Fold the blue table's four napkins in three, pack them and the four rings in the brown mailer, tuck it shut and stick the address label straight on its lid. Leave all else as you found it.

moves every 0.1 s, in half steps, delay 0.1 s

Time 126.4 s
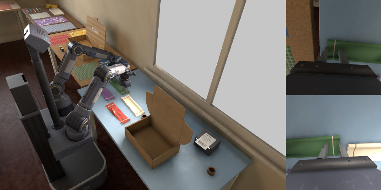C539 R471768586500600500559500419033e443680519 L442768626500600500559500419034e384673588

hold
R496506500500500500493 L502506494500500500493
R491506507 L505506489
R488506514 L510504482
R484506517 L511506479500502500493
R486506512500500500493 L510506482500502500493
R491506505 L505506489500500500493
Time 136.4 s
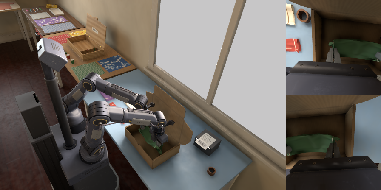C539 R532748436509599507559500419002e457660411 L508748469508599506559500419002e431677492

R497498503
R496498505 L495498502
hold
hold
L497498501
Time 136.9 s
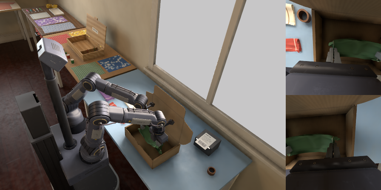C539 R532748437509599506559500419002e457660411 L508748469508599506559500419002e431677493

hold
hold
R501502503 L501502503
R503506503 L505506504
R507510505 L506512507
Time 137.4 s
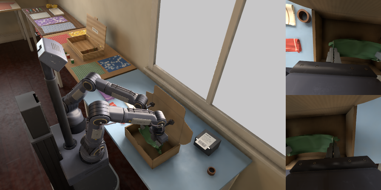C539 R532749437509599507559500419002e457660411 L508749469508599506559500419002e431677493

R508512506 L508514508
R510514508 L510516508
R511516509 L511516509
R511516509 L511516509
R511518509 L511516511
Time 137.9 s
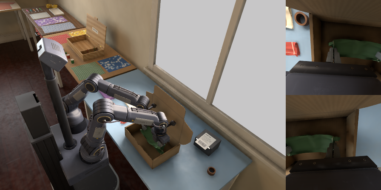C539 R535753439508599506559500419002e461660415 L511753471508599506559500419002e433679493

R511518509 L511518511
R513518510 L511520511
R513518510 L511520511
R513518510 L511518511
R510518508 L511518511
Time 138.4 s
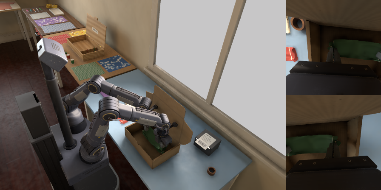C539 R539758441508599506559500419002e467661420 L515758474508599506559500419002e437682494

R510516508 L509518510
R510516508 L508516508
R508516508 L508516508
R507516505e517506522 L508516508
R507514505e515506521 L505516509
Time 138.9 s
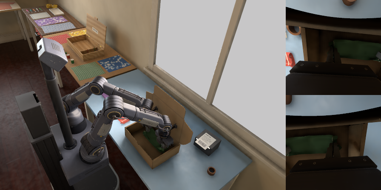C539 R542763443508599506559500419002e472663425 L518763477508599506559500419002e440685494

R504510506e514506514 L504512506
R503508503e510506506 L502508505
hold
R499500502 L497500501
hold
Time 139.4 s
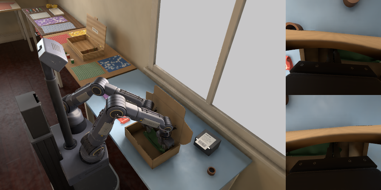C539 R543765444509599507559500419002e474664427 L519765478508599506559500419002e441686495

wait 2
R497500501 L498500499
R497504501 L498506499
R498508499 L497510501
R498510499 L497512501
R497508501 L499510502
R497504501 L497508501
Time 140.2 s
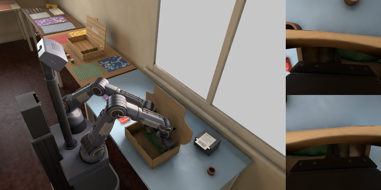C539 R543767444509599507559500419002e475664427 L519767478508599506559500419002e441687495

hold
L497506501
R497502501 L497504501
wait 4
R498502499500500500534 L497504503500500500534
R500500494 L493504506
R504500491 L491502511
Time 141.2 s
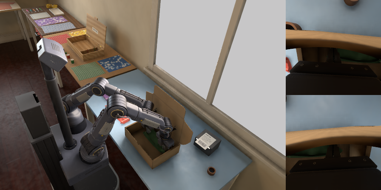C539 R543767444508599506559500419002e475664427 L519767478508599506559500419003e441687495

R508500486 L488502514
R508500486 L488502514
R505500487 L488502512
R504500491 L491504511
hold
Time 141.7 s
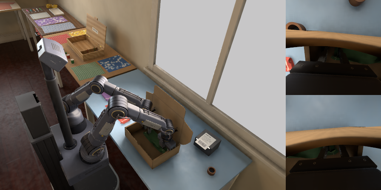C539 R545767441508599507559500419036e476665427 L517767480508599506559500419036e440684497

hold
hold
R498494499497500501500 L496496505
R498486499497500503500 L496488505498500504500
R497478501497500503500 L497480503498500506500
R496474500497500503500 L498474499498500506500
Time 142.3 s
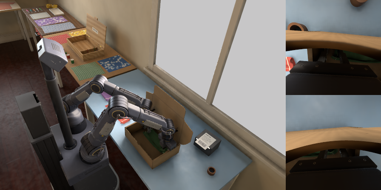C539 R546766440507600505559500419036e476665427 L516766481507600505559500419036e439684497

R496478498497500503500 L496476498498500504500
R498482499498500504500 L498480499
R497488501 L497488501497500501500
hold
L497498501500500500500
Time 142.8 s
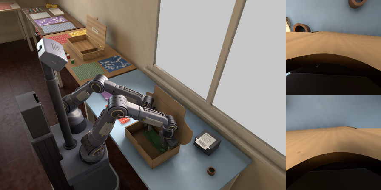C539 R546762440504600504559501419036e475665427 L516762481504600503559500419036e440684498

hold
R497498501498500499493 L498498499500500500493
R496500505 L502500496
R492500508500500500500 L506500492
R491500511500500500492 L508500486
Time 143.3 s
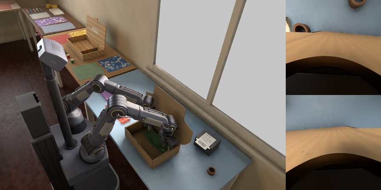C539 R545762441504600503559500419033e475664427 L516762481504600503559500419035e440684498

R489498515 L510500482500500500497
R488498514 L510500482
R488498512 L511500485
R491500511 L507500488
R494502508 L503502493
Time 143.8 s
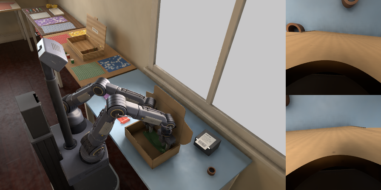C539 R543762444504600503559500419025e474664428 L520762477504600503559500419026e443688496

R497508503 L499508497
R498514499 L497514501
R499516497 L497516503
R500514496 L496514505
R499510497 L497510503
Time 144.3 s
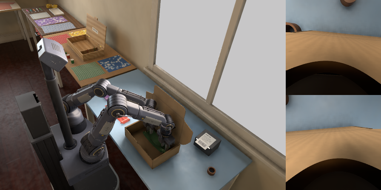C539 R543765444504600503559500419025e475664429 L520765476504600503559500419026e444690495

R499506497 L497506503
hold
hold
hold
R497500501 L497500501
R497502501 L497504501
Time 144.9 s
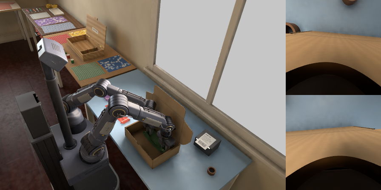C539 R543766444504600503559500419025e476665429 L520766477504600503559500419026e444690496

R497504501 L497506501
R497506501 L498508499
R497506501 L498510499
R500506500
L498508499
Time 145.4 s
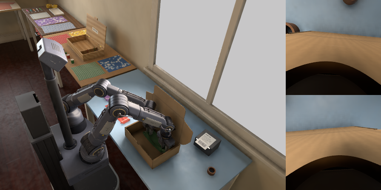C539 R543767444504600503559500419025e477665429 L520767477504600503559500419026e444690496

R497504501 L498506499
hold
R497502501
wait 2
R499502497500500500525 L495504502501500498525
R502502496 L494504504
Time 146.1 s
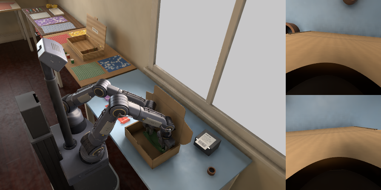C539 R543767444504600503559500419025e477665429 L520767477504600503558500419026e444690496

R503502493 L492504508
R504502491 L489504511
R505502489 L488504512
R503502493 L492504510
R502502494 L495504507
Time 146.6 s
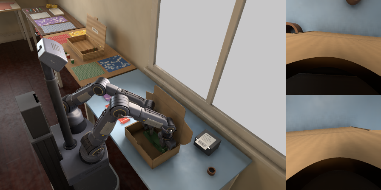C539 R545767442504600503559500419051e477666429 L518767478505600503558500419051e443688497

L496504505
hold
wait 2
R498496499 L496498505
R498488499 L496490505
R500480500 L497482503
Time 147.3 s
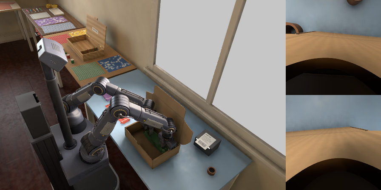C539 R545767441503600503559501419051e478666429 L518767479505600503558499419051e442687497

R498474499 L496476500
R497476501 L497478501
R497482501 L497482501
hold
hold
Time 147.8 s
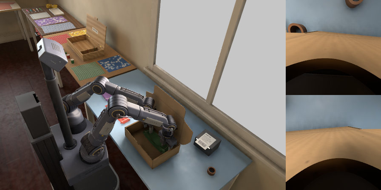C539 R545762441504600503559500419050e475665428 L518763479504600503559500419051e441686497

hold
R497498503500500500493 L495498502500500500493
L494498504
R497498503 L496498505
R497500501501500498493 L496502505
R497506501 L497506503
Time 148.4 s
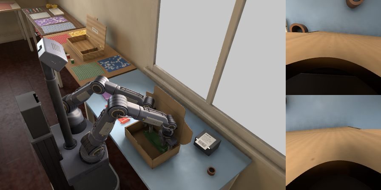C539 R545762442504600503559500419043e475665428 L517762480504600503558500419050e441685498

R496510500500500500493 L497510503500500500493
R497510501 L497512503
R497510501500500500493 L495512502500500500493
R498508499 L496508500
R498508499500500500493 L497506501500500500493
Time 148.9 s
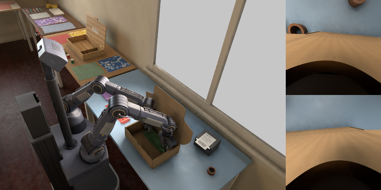C539 R545765442504600503559500419023e476665428 L517765480504600503558500419030e441686498

R498504499 L497506501
R498504499500500500493 L497504501500500500493
hold
R497500501500500500497 L498498499500500500494
hold
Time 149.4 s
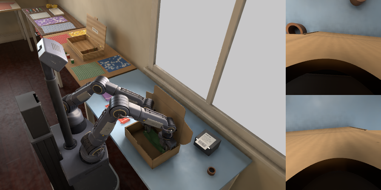C539 R545766442504600503559500419008e477666428 L517767480504600503558501419016e442686498

R497498501501500498497 L497500501500500500497
hold
R498496499 L497498501500500500497
hold
hold
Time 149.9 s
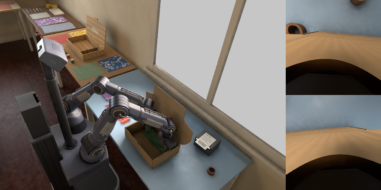C539 R545766442504600504559500419000e477665428 L517767481504600504558501419000e442686498

hold
R497500501 L498500499
R497504501 L498504499
R497506501 L497508501
R497506501 L497508501
R497506501 L497510501
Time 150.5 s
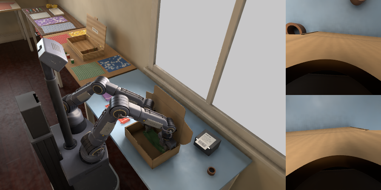C539 R545767442505600504559500419000e477666429 L517767480504600503558500419000e442686498

L497508501500500500500
R497504501 L497506501
R497502501
hold
L497504501
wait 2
R499502497 L497504503
R502502496 L495504507
R503500493 L492504510
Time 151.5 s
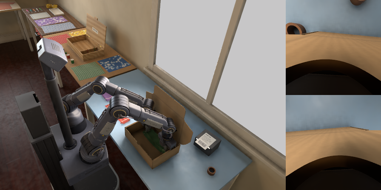C539 R545767442504600504559500419000e478666429 L517767480504600503558500419000e442686498

R504502491 L491504511
R504502491 L491504511
R504502491 L491504511
R504502491 L491504511
R504502491 L491504511
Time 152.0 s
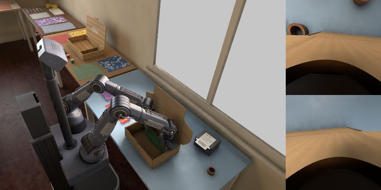C539 R546767440504600504559501419000e478666428 L516767482504600503558500419000e441685499

R504502491 L491504511
R504502491 L491504511
R503502493 L491504511
hold
L493506506
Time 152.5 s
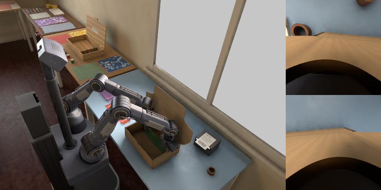C539 R548767438504600504559501419000e479667428 L514767484504600503558500419000e440683500

hold
R499502497
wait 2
R498492499498500499530 L497496503502500501530
R496482500 L497486501
R492468503 L497470497
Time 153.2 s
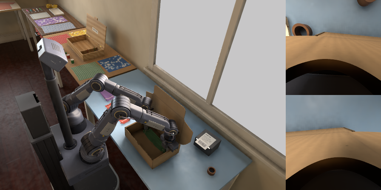C539 R548767438504600503559500419000e479667428 L514767484504600503559500419000e440683500

R488458502 L493458495
R483446499 L488446493
R477440497 L482438490
R474438495 L479438487
R472442495 L477442488
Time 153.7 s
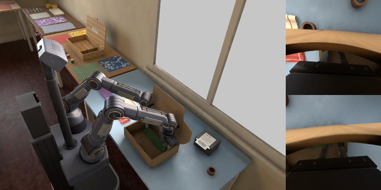C539 R544754438505600503559500419030e472663424 L512755482504600503558500419030e436680500

R468454499 L475454492
R461460505499500502500 L471460497499500502500
R453468509498500504500 L464468502
R452470512 L460472507497500503500
R445472516498500504500 L457472510
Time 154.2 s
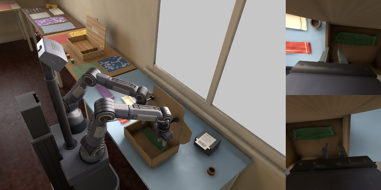C539 R535744438503600503559500419030e462661417 L505744481503600503558500419030e430674501

R445474518497500503500 L458474513497500503500
R447478517497500503500 L458478513498500504500
R454480517498500504500 L462482514498500504500
R464484513498500504500 L469486511
R472488510 L477488508499500502500
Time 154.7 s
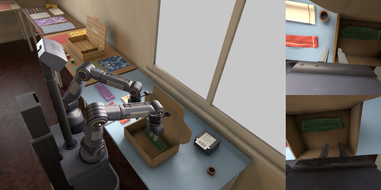C539 R523738442501600501558500419030e454660409 L495739484501600501558500419030e421667505

R483494504 L488494504
hold
hold
L497498501
R497498501500502500495
R499498502500506500500 L498498499500506500500
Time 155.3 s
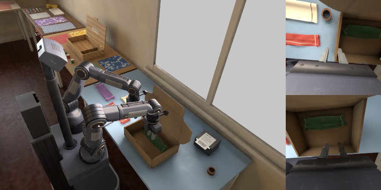C539 R520737443500600500559500419030e453661407 L493738485500600501558500419030e419666506

R500500500500510500500 L501500498500512500500
R503502499500514500500 L503502497500514500500
R503502497500518500500 L503502497500518500500
R503500497500522500500 L502502496500520500500
R503500497500524500500 L503502497500522500500
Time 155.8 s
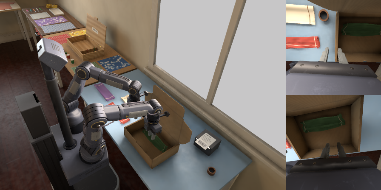C539 R521738443500600500550500414025e453660407 L494738484500600501550501413030e420667507

R506502496500524500500 L504502495498524499500
R506502496500526500500 L505502493498526499500
R506502496500528500500 L505502493500528500500
R506502496500528500500 L507502494500530500500
R506504496500530500500 L507504494500530500500
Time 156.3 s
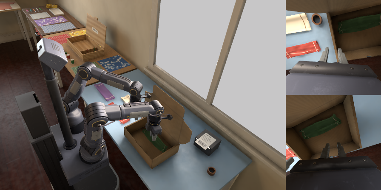C539 R523738442500600500530500404025e455660409 L496739483500600500530500405030e422668507

R506504496498530499500 L507504494500530500500
R506502496498530499500 L508504492500532500500
R508502497501532498500 L509504495500532500500
R507504499501532498500 L507506494500532500500
R508504497500532500500 L508504492501530498500
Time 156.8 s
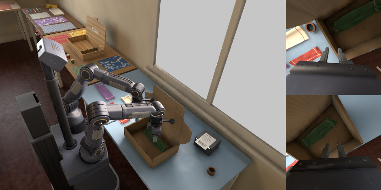C539 R525740441500600500503500400025e456660410 L499740481499600500502500400030e426670508

R507504499500532500500 L509504493501530498500
R507506499500530500500 L509506495500530500500
R507506499500530500500 L509508495500530500500
R507506499500530500500 L509506493500530500500
R506508500500530500500 L509508493500532500500
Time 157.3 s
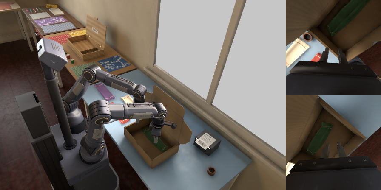C539 R528742440500600500475500403025e458660413 L501742480500600501475500403030e429673508

R508510501500532500500 L510510496500532500500
R512512503500534500500 L513514495498534499500
R512516503501536498500 L516516494498536499500
R514520504501536498500 L518520494500538500500
R514522504500538500500 L519522495500536500500
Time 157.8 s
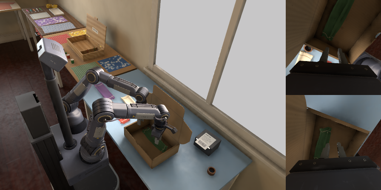C539 R531746441500600500445500417025e462660417 L506746478500600500445500417030e435677508

R515522506500536500500 L519524495500536500500
R514524508498534499500 L519524495500534500500
R514526508498530499500 L517526496501530498500
R512526507500524500500 L515526500501524498500
R510526506500516500500 L512526503500516500500
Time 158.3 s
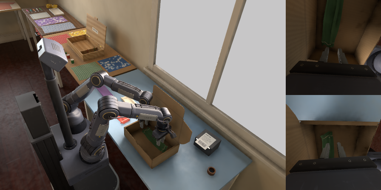C539 R535752442500600500424500435025e466661422 L511752477500600500424500435030e440682508

R508526506501510498500e518504525 L509526504500508500500
R508528508 L507528505498504499500
R506530507 L507532505
R505532504 L507534505
R505530504 L504532506
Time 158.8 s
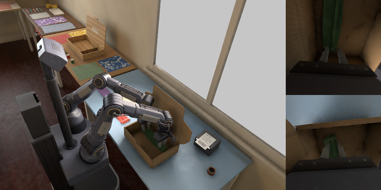C539 R538760444500600500419500442025e472663428 L514761477500600500419500442030e444687508

R504526506 L504524506
R500518504 L502518505
R499510502 L499512502
hold
hold
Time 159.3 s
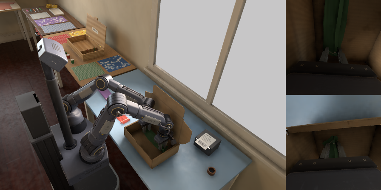C539 R539766445500600500419500442025e475664430 L515766478500600500419500441030e445688509

hold
R497500501 L498500499
R497506501 L498506499
R498510499 L498510499
R498508499 L497512501
R497504501 L497508501
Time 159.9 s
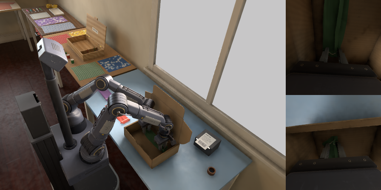C539 R539767445500600500419500442025e475664431 L515767478500600500419500441030e445689509

R497504501
L497506501
R498502499 L497504501
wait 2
R496500500499500502512 L497504501500500500512
R494500498 L494504500
R491502496 L491502496
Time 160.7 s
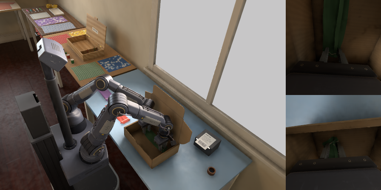C539 R539767445500600500419500441025e476665431 L515767478501600500419501441030e445688509

R489500495 L489502495
R491500496
hold
R496500498
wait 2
R494480498500500500493 L492482499499500502493
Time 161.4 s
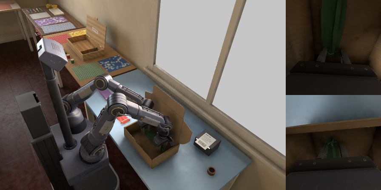C539 R538767444500600500419500441037e475664430 L514767478501600500419501441042e445688509

R493458497 L490460498
R492436499 L488436497
R489428500500500500493 L485428500
R482426501 L481424505500500500493
R474426506 L471426512
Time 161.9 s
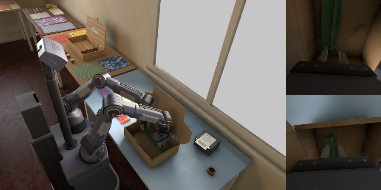C539 R537755443500600501419500442023e467661424 L512755477500600500419500441029e440682509

R454428522 L452430527500500500494
R439436537 L436436545
R435458551 L435458557
R440480560 L440480566503500499500
R446496566501502498500 L444496572503502497500
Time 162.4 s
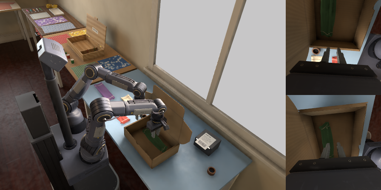C539 R525740450500600501419501442023e458659415 L500740486501600500419500441023e428672517

R446498571502502494500 L443498578504502495500
R441498579506502492500 L439500583505502493500
R442500582508502490500 L438502587506502492500
R442500582509502489500 L439502587508502490500
R440500586509502489500 L439502589509502489500
